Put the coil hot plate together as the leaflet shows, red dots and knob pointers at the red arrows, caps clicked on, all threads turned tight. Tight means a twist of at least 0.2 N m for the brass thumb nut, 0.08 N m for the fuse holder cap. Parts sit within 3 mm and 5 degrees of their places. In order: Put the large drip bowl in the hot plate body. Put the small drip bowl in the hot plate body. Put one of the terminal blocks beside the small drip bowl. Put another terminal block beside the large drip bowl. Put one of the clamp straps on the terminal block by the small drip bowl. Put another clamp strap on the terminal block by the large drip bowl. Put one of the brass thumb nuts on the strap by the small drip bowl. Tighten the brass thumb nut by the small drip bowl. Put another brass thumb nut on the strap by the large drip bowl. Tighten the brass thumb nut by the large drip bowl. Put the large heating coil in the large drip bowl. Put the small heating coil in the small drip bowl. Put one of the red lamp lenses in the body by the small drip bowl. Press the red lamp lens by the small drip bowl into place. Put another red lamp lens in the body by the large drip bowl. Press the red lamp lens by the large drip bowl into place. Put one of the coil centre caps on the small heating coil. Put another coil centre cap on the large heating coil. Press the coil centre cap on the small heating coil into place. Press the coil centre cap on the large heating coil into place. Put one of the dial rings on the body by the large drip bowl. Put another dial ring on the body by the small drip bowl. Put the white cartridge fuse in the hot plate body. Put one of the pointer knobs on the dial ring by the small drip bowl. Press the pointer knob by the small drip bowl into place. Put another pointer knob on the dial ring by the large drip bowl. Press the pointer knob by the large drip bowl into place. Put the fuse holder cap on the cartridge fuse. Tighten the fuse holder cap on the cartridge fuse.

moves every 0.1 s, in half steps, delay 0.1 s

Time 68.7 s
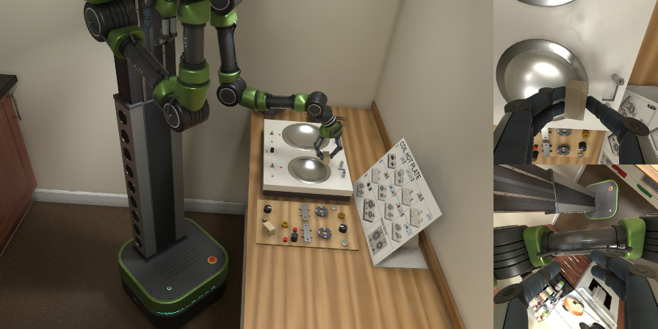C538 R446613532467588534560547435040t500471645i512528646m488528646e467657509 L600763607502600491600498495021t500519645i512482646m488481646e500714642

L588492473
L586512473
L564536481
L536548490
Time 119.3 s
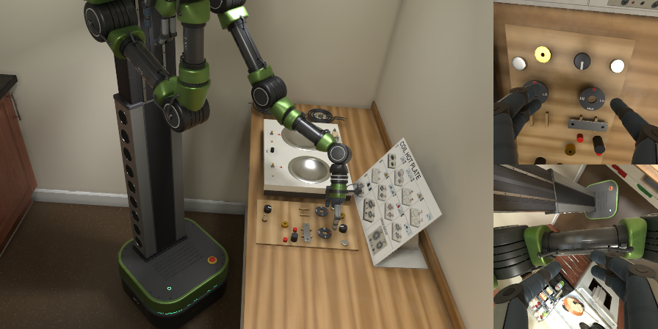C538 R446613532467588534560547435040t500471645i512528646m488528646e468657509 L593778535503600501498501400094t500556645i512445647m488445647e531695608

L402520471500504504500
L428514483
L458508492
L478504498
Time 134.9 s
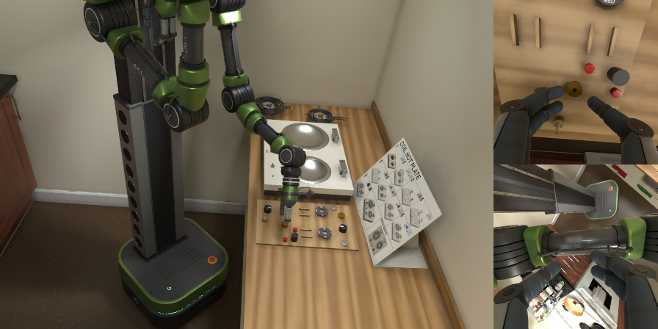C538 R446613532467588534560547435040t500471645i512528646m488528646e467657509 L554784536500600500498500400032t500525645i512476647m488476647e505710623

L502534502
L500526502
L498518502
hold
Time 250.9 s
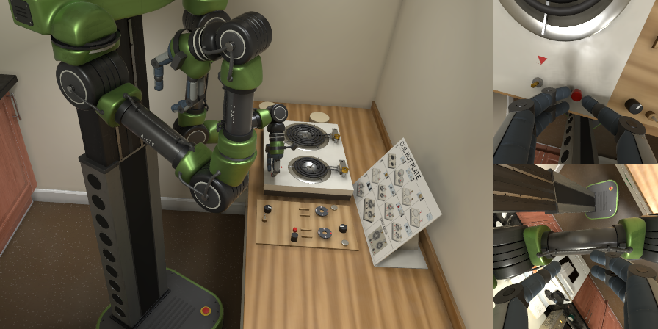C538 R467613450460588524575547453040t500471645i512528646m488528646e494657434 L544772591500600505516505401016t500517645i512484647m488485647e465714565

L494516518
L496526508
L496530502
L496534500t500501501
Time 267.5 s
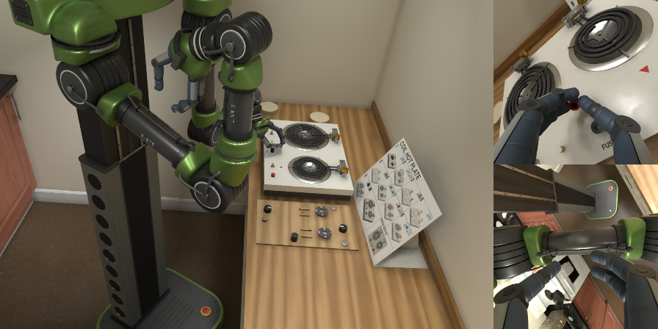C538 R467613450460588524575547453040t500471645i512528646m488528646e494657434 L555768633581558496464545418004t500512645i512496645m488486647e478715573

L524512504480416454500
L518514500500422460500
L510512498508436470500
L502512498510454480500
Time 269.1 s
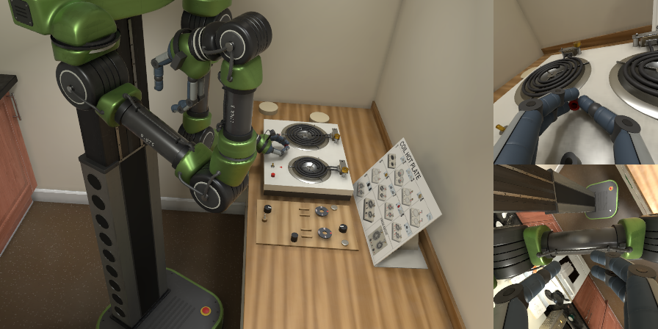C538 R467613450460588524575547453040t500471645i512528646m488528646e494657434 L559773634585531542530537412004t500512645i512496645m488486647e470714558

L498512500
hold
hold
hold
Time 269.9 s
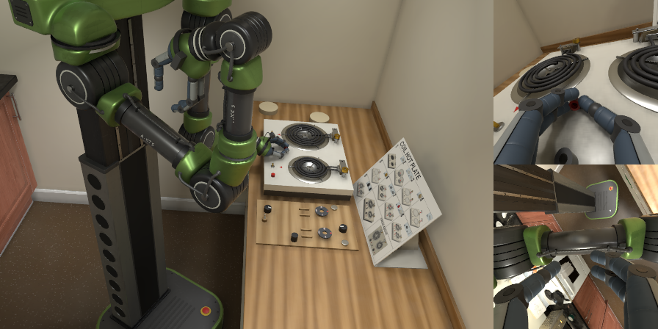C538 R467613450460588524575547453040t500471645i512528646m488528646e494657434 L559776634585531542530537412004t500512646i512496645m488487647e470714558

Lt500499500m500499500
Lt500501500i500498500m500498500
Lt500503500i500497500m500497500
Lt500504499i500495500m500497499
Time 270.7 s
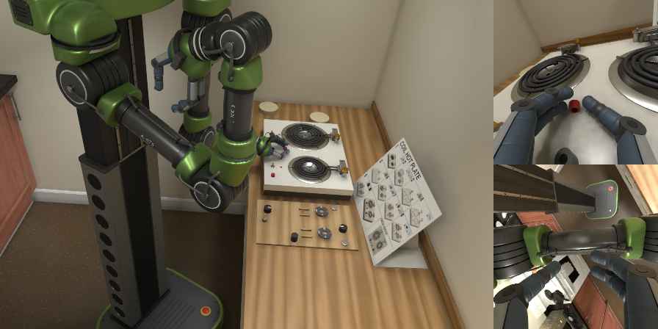C538 R467613450460588524575547453040t500471645i512528646m488528646e494657434 L559776634585531542530537412019t500519646i512485646m488481647e470714558

hold
L498498502498500502500
L498496502494498510500
L502494504486500522500
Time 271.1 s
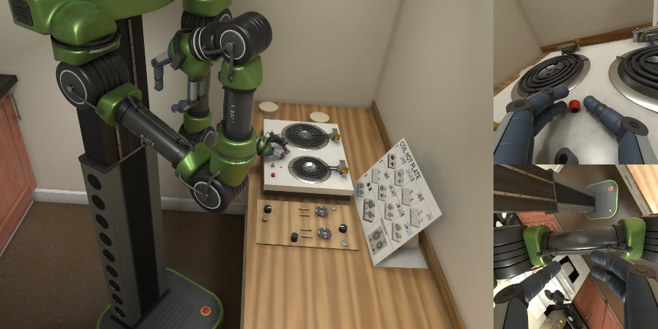C538 R467613450460588524575547453040t500471645i512528646m488528646e494657434 L559776634585532542530537412021t500519645i512482647m488481647e470714558

L504492504480500536500
L506492506474500548500
L506492506471500560500
L508494506467500570500
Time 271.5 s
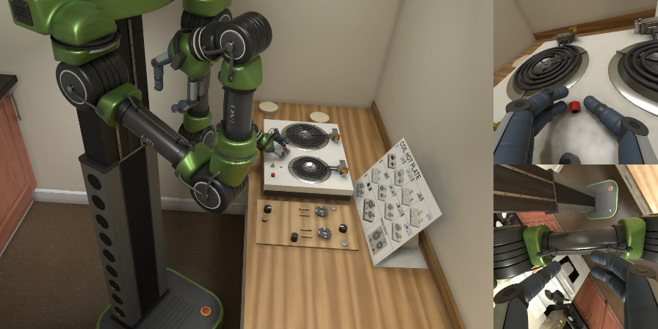C538 R467613450460588524575547453040t500471645i512528646m488528646e494657434 L560775635577552537523532408021t500519645i512482647m488481647e471714561

L508494508463500576500
L508496508463500576500
L506500510463498574500
L506500508467498568500t500502501
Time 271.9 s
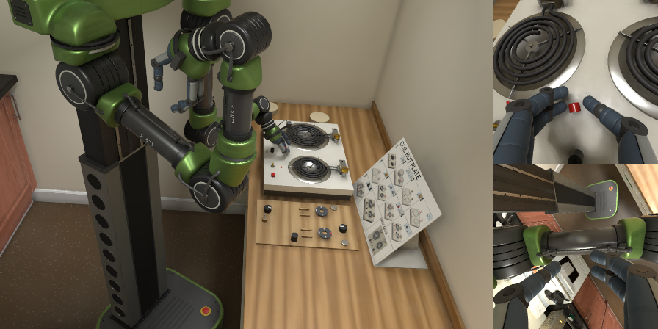C538 R467613450460588524575547453040t500471645i512528646m488528646e494657434 L561775635550583523511521403020t500518645i512482647m488481647e480715574

L504502506473500558500
L502502504478500544500
L500502502486500530500t500503501
L500502500490500518500
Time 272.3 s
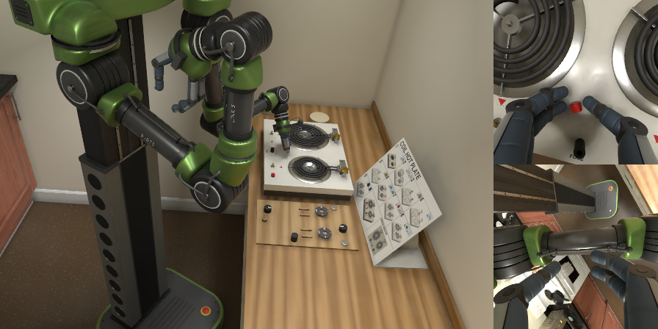C538 R467613450460588524575547453040t500471645i512528646m488528646e494657434 L562775636524596511507510401020t500518645i512482647m488481647e489713584

hold
Lt500503501
hold
hold
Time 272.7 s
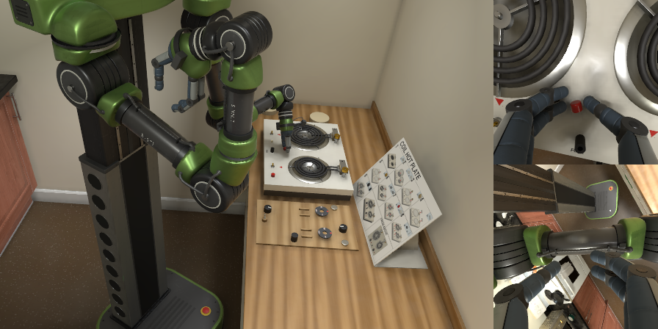C538 R467613450460588524575547453040t500471645i512528646m488528646e494657434 L562775636516599507507506400021t500519645i512482647m488481647e493712588

L496502498
L496504498502502500500
hold
hold
hold
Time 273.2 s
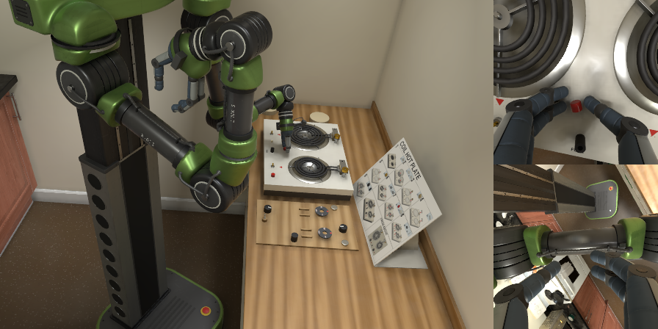C538 R467613450460588524575547453040t500471645i512528646m488528646e494657434 L562775636515599508506507400021t500519645i512482647m488481647e493712588

L496504498t500497501i500504500m500505500
L496502498t500495500i500505500m500506500
Lt500495500i500505500m500506500
Lt500494500i500505500m500506500
Lt500495500i500505500m500506500
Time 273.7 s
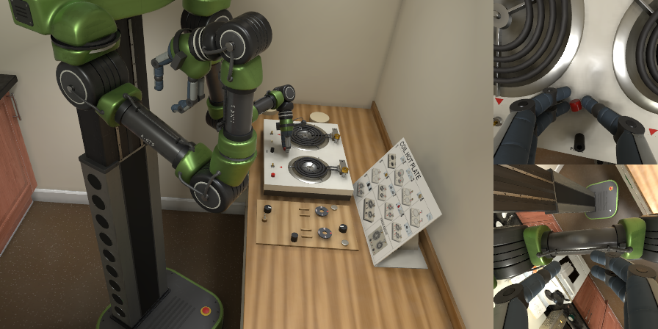C538 R467613450460588524575547453040t500471645i512528646m488528646e494657434 L562775636515599508506507400012t500515646i512486647m488486647e492712587

Lt500500499i500505500m500501499
Lt500501499i500505500
Li500505500
Lt500497499i500501499m500503499
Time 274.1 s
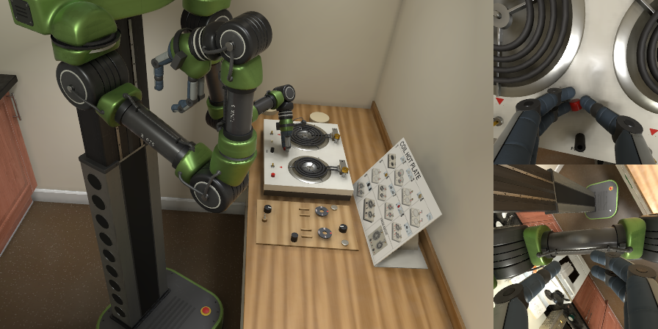C538 R467613450460588524575547453040t500471645i512528646m488528646e494657434 L562776636515599508506507400008t500515645i512492647m488487647e492712587

Lt500494498i500502498m500506498
hold
hold
L498498498500500496500t500496499
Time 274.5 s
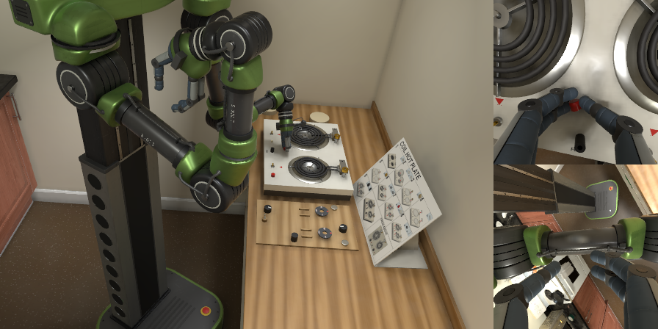C538 R467613450460588524575547453040t500471645i512528646m488528646e494657434 L562776636515599508506507400005t500513645i512495645m488487647e492712587

L496494498502498492500
L496492498508498482500
L494490498514498472500
L490490496522500456500
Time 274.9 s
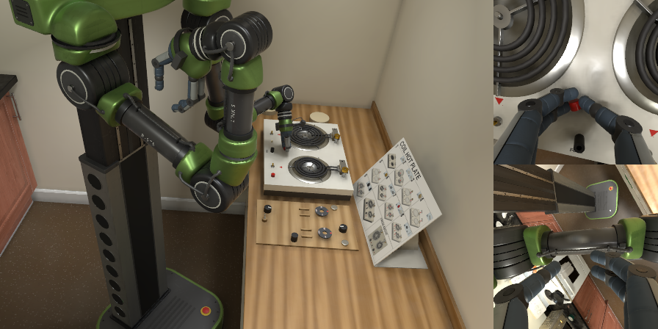C538 R468613450460588524575547453040t500471645i512528646m488528646e494657434 L562775636520597510507509401005t500513645i512495645m488487647e489713584

L488492494527500444500
L486496494533500430500
L486498494537500422500
L486502494541500420500
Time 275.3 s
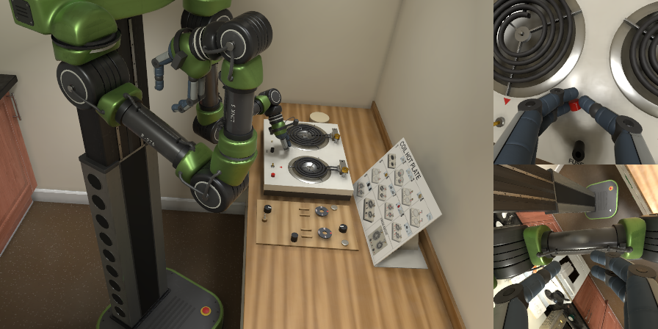C538 R467613450460588524575547453040t500471645i512528646m488528646e494657434 L561774635549584523511520403005t500512645i512495645m488487647e477715571

L486504496541500420500
L486506496537498428500
L488508498531498438500
L490506500526498454500
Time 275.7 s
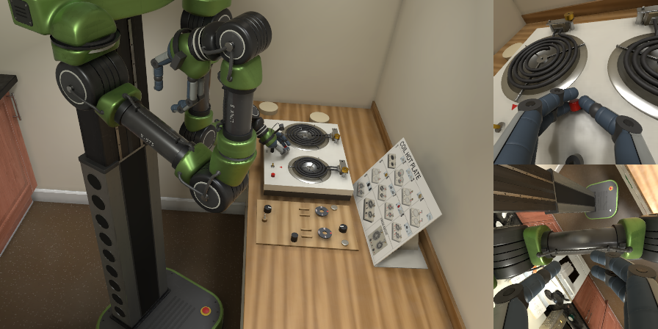C538 R467613450460588524575547453040t500471645i512528646m488528646e494657434 L560774635578551537523533408005t500512645i512495645m488487647e470714559

L492506500518498466500
L494504502512500480500
L496502500
hold
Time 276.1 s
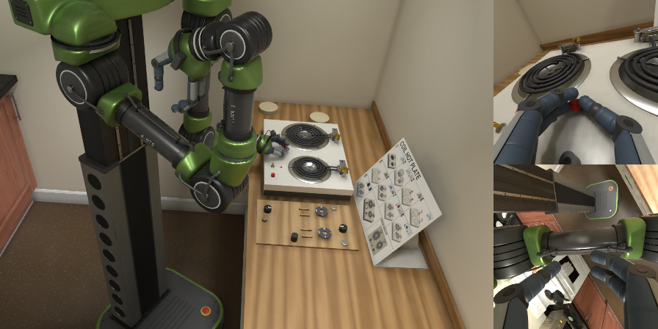C538 R467613450460588524575547453040t500471645i512528646m488528646e494657434 L559775635585533542530536412005t500512645i512495645m488487647e470714558

hold
hold
L498502500
L498504500
Lm500507498
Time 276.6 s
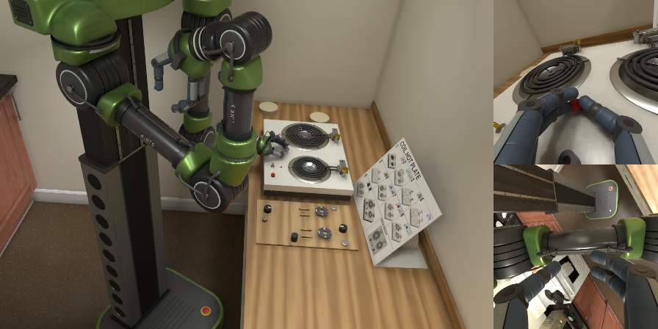C538 R467613450460588524575547453040t500471645i512528646m488528646e494657434 L559775635585531542530537412005t500512645i512495645m488487647e471714558

L498504502
hold
hold
hold
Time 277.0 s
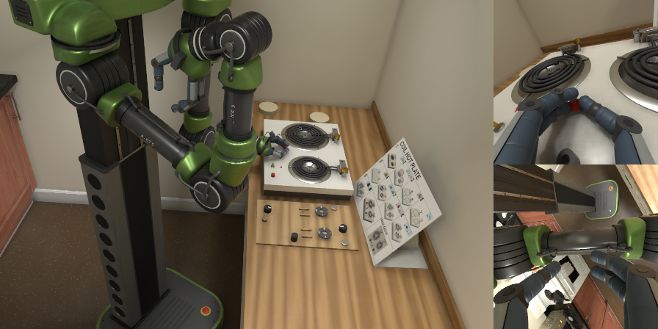C538 R467613450460588524575547453040t500471645i512528646m488528646e494657434 L559776635585531542530537412005t500513645i512495645m488487647e471714559

Lt500497499m500506498
Lt500499500m500502500
Lt500501500i500499500m500499500
Lt500502500i500497500m500498500
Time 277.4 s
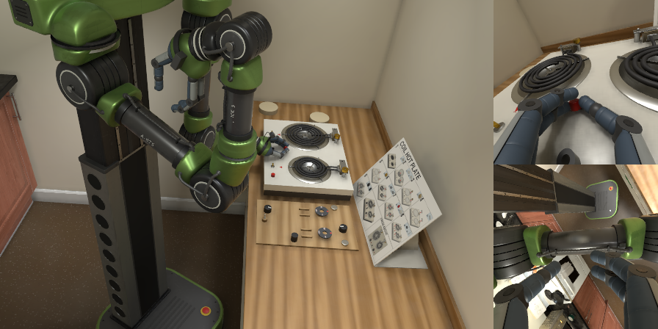C538 R467613450460588524575547453040t500471645i512528646m488528646e494657434 L559776635585531542530537412005t500513645i512495645m488486647e471714559

Lt500504500i500496500m500497499
Lt500504500i500495501m500496500
Lt500504500i500491501m500497500
Li500492501
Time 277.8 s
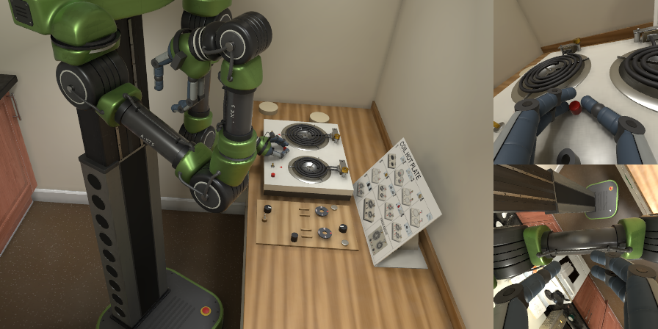C538 R467613450460588524575547453040t500471645i512528646m488528646e494657434 L559776635585531542530537412014t500517645i512490645m488483647e471714559

Li500494501
hold
Li500498500
L498496500
L498490500i500499500
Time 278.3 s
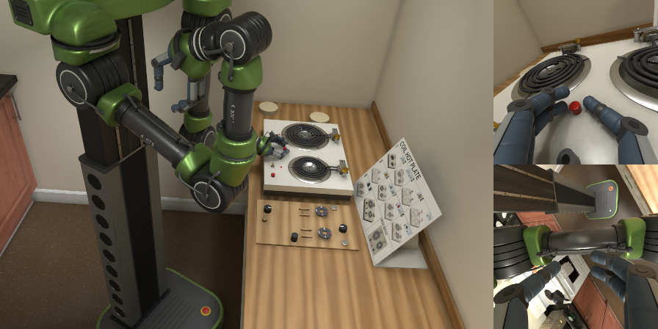C538 R467613450460588524575547453040t500471645i512528646m488528646e494657434 L559776635585531542530537412020t500519645i512483646m488482647e471714559

L496484498
L494476498
L494472498496496506500
L496470498490490514500
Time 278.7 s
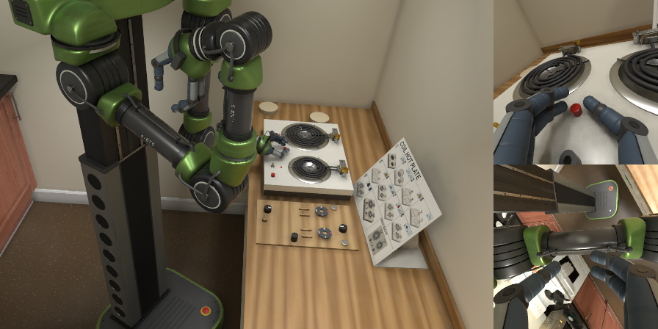C538 R467613450460588524575547453040t500471645i512528646m488528646e494657434 L559774635585531542530537412020t500519645i512482646m488482647e470714558

L500474498478482528500
L502478500470476540500
L502480502462470548500
L502484502458466554500
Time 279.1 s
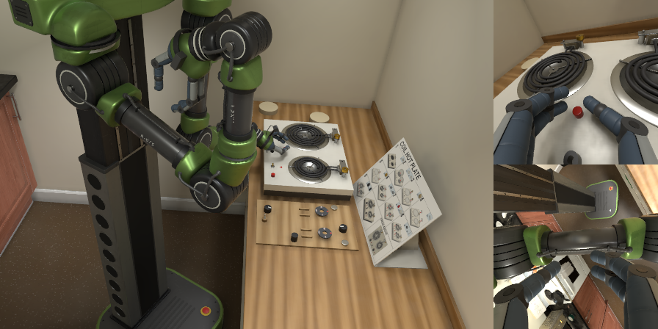C538 R467613450460588524575547453040t500471645i512528646m488528646e494657434 L559770634577545544532533411020t500519645i512482646m488482647e468713555

L502484502453462558500
L504484504447460562500
L506484506439456565500
L506484508435454567500
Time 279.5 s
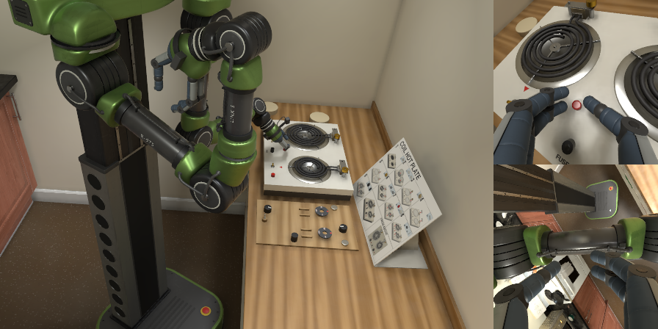C538 R467613450460588524575547453040t500471645i512528646m488528646e494657434 L559768634546579540542520411020t500519645i512482646m488482647e472714565

L506486508435456563500
L506488508441462557500
L506492506450470542500
L504494504464478530500
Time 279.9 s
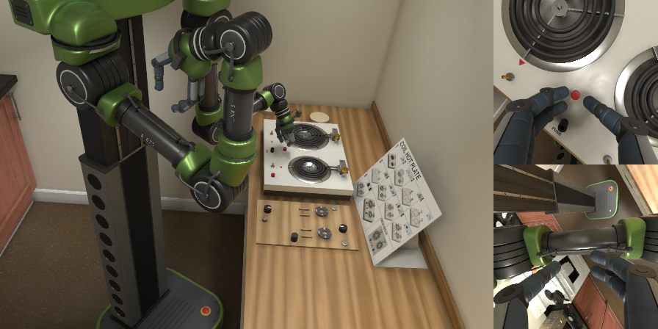C538 R467613450460588524575547453040t500471645i512528646m488528646e494657434 L560767635513597518556508417020t500519645i512482646m488482647e483715577

L502496502478486518500
hold
hold
hold
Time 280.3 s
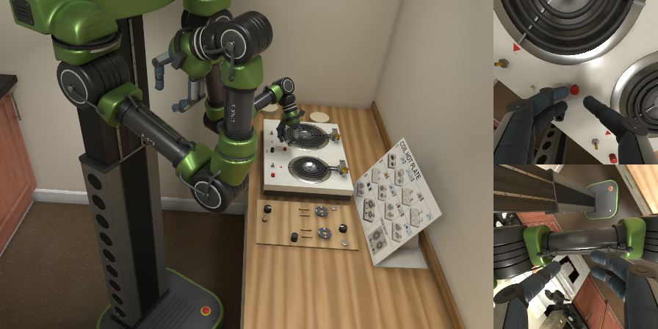C538 R467613450460588524575547453040t500471645i512528646m488528646e494657434 L560767635498600503563503422020t500519645i512482646m488482647e491713585

hold
hold
L496512502
L496526502
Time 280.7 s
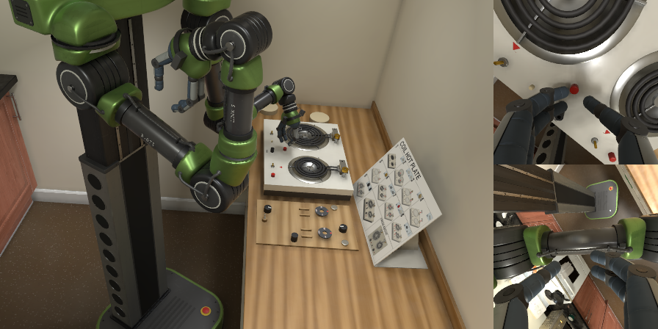C538 R467613450460588524575547453040t500471645i512528646m488528646e494657434 L561767635498600503563503422020t500519645i512482646m488482647e491713585

L496538502
L496540500
L496534500
L496526500
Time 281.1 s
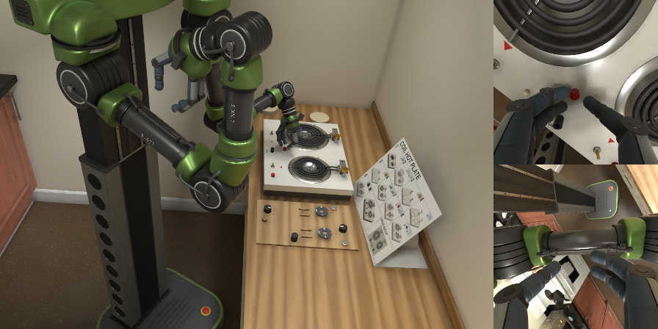C538 R467613450460588524575547453040t500471645i512528646m488528646e494657434 L560773636498600503563503422020t500519645i512482646m488482647e491713586

L498516500
L498510500
hold
hold
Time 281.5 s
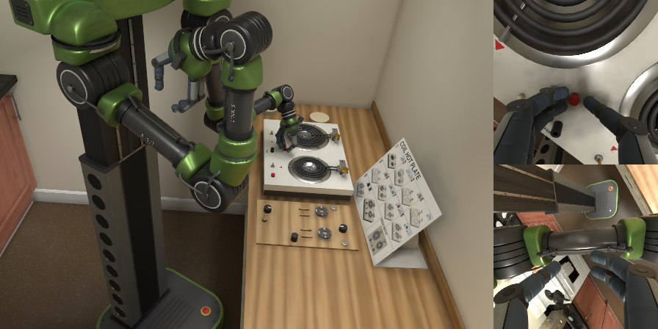C538 R467613450460588524575547453040t500471645i512528646m488528646e494657434 L560776636498600503563503422020t500519645i512482646m488482647e491713586

hold
Lt500497500i500503500m500506499
Lt500496500i500504500
Lt500496500i500504500m500506499
Lt500496500i500504500m500505500
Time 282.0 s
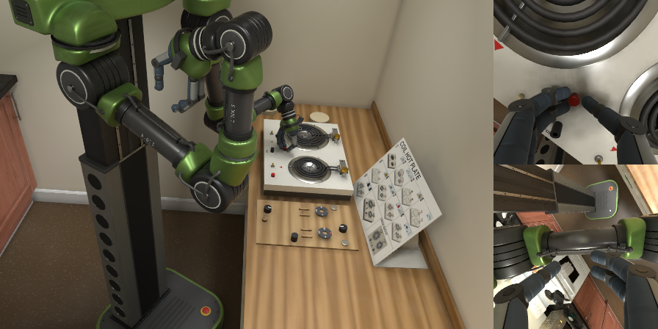C538 R467613450460588524575547453040t500471645i512528646m488528646e494657434 L560776636498600503563503422012t500515645i512486646m488487646e491713586

Lt500496500i500504500m500505500
Lt500496500i500504500m500505500
Lt500501500i500504500m500499500
Lt500498499i500501500m500502499
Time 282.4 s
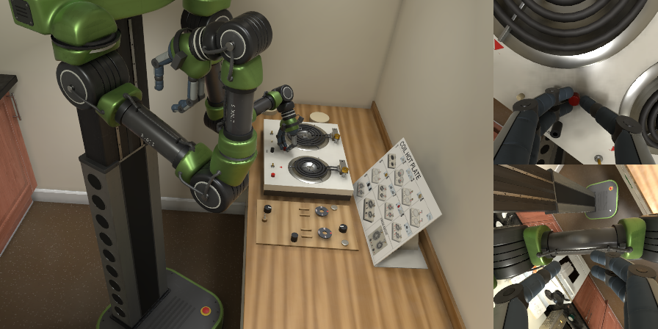C538 R467613450460588524575547453040t500471645i512528646m488528646e494657434 L560776636498600503563503422008t500514646i512489647m488489647e491713586

Lt500495498i500503499m500505498
Lt500492497i500504498m500507497
Lt500494498i500503498m500506498
L498494498t500494498i500503498
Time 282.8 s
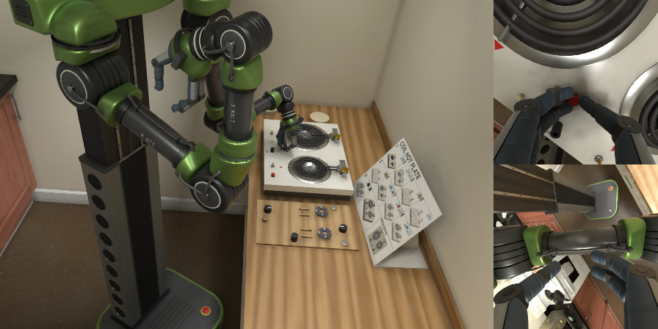C538 R467613450460588524575547453040t500471645i512528646m488528646e494657434 L560776636498600503563503422006t500513645i512489646m488490646e491713586

L496488500
L490472506
L480460518
L460456540
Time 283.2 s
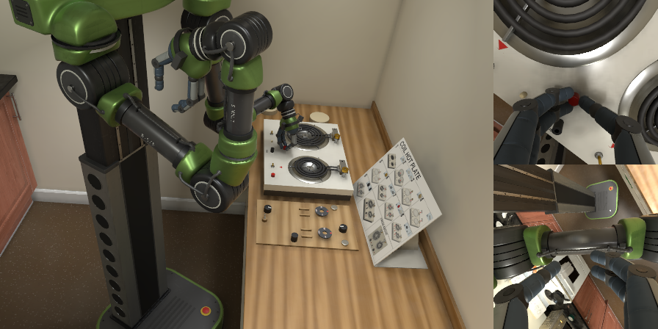C538 R467613450460588524575547453040t500471645i512528646m488528646e494657434 L559773636498600503563503422006t500512645i512489646m488490647e490713586

L441462559502502500500
L433476567502500502500
L437492565
L452506546i500505499m500506498
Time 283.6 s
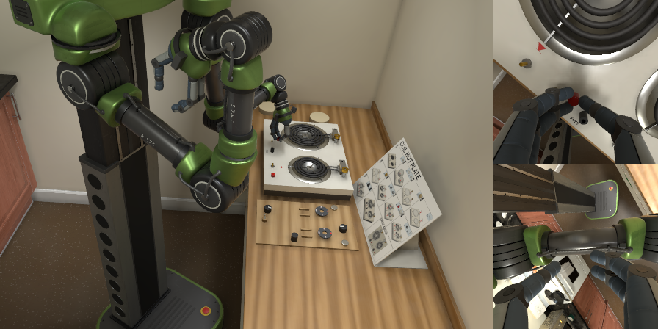C538 R467613450460588524575547453040t500471645i512528646m488528646e494657434 L552768645498600503563504422006t500512645i512489646m488490647e490713587

L470516528
L484516512t500494498
Li500505498
hold
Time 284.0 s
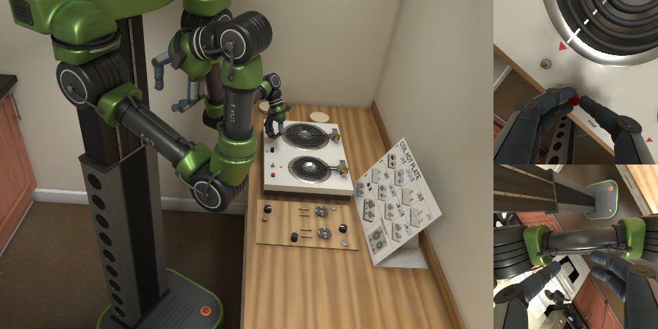C538 R467613450460588524575547453040t500471645i512528646m488528646e494657434 L547771649497600503563504422006t500512645i512489647m488490647e489712590

hold
hold
Lt500495498i500503499
hold
hold
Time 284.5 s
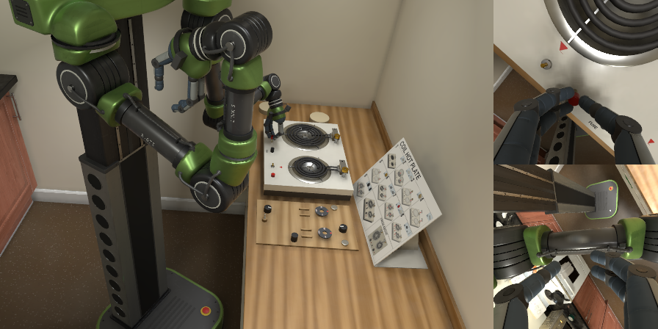C538 R467613450460588524575547453040t500471645i512528646m488528646e494657434 L547771650497600504563505422006t500512645i512489646m488490647e489712590

hold
L498504498502500502500
L498508500
L496512500502500502500
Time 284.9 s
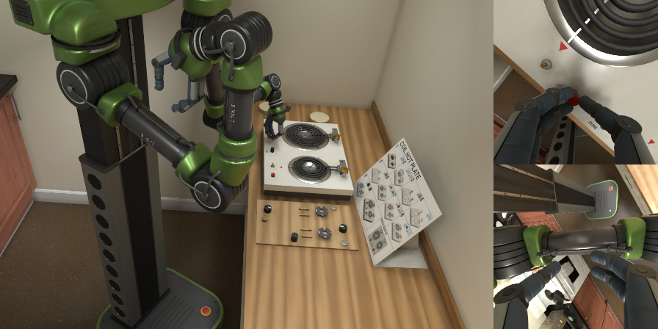C538 R467613450460588524575547453040t500471645i512528646m488528646e494657434 L547771650497600504563505422006t500512645i512489646m488490647e489712590

L496512500502500502500
L498510500
L498510500
L498510500
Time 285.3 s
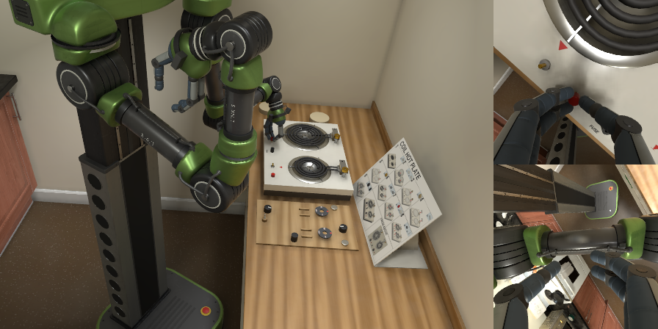C538 R467613450460588524575547453040t500471645i512528646m488528646e494657434 L547773650495600505563507422006t500512645i512489646m488490647e490712589

L496510500
hold
L498504500
L498502500
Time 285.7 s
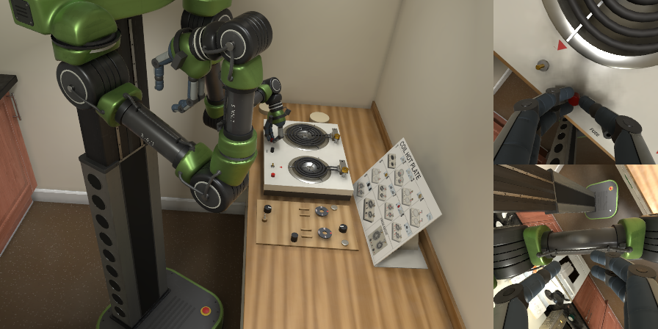C538 R467613450460588524575547453040t500471645i512528646m488528646e494657434 L547775650495600505563507422006t500513645i512489646m488490647e490712590

hold
hold
hold
Lt500498499i500502499m500503499
Lt500501500i500501500m500501500
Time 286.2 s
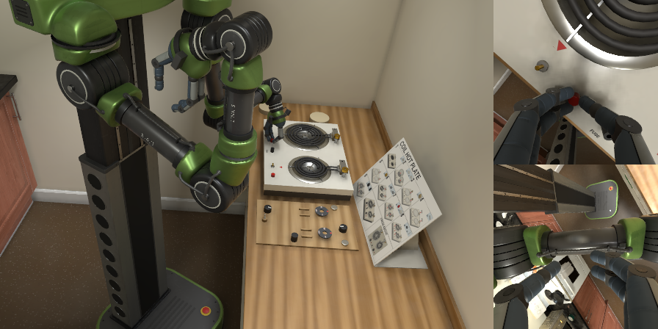C538 R467613450460588524575547453040t500471645i512528646m488528646e494657434 L547775650495600505563507422007t500513645i512489646m488490647e490712590

Lt500501500i500498500m500498500
Lt500502500i500497500m500497500
Lt500503500i500496500m500496500
hold
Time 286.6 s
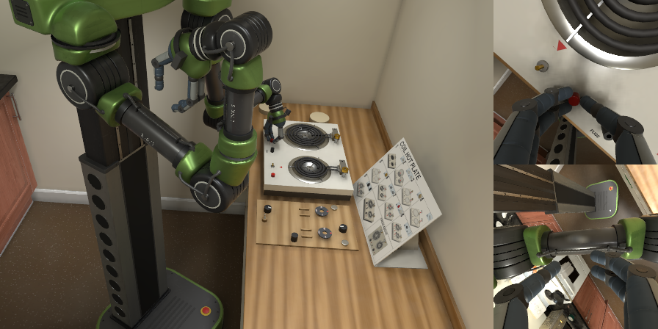C538 R467613450460588524575547453040t500471645i512528646m488528646e494657434 L547775650495600505563507422012t500516645i512486647m488487647e490712590

Lt500501500m500497500
Li500499500
L496494498i500499500
L496486498
L494478502500500498500
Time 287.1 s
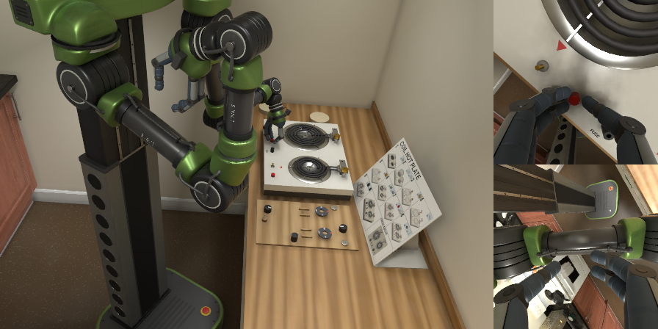C538 R467613450460588524575547453040t500471645i512528646m488528646e494657434 L547775650495600505563507422016t500517645i512484647m488484647e490712589

L492474508
L486478514498500496500
L482486520
L482502520
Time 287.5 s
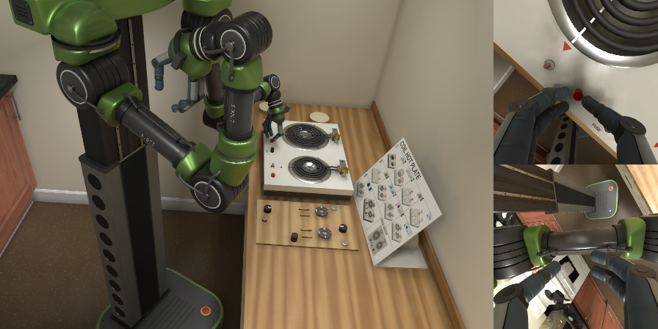C538 R467613450460588524575547453040t500471645i512528646m488528646e494657434 L545772651497600505563506422016t500517645i512484647m488484647e489712590

L486518512500500500500
L490530504
L494534498
L494540498t500501501
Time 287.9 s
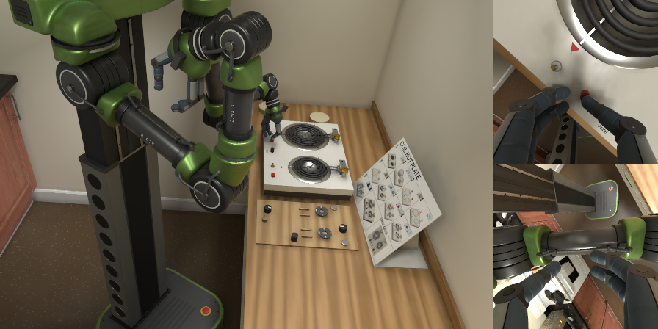C538 R467613450460588524575547453040t500471645i512528646m488528646e494657434 L544773653498600504563505422015t500516644i512484647m488484647e489712591

L494542498
L492540500t500504503
L492540502t500505504
Lt500506505
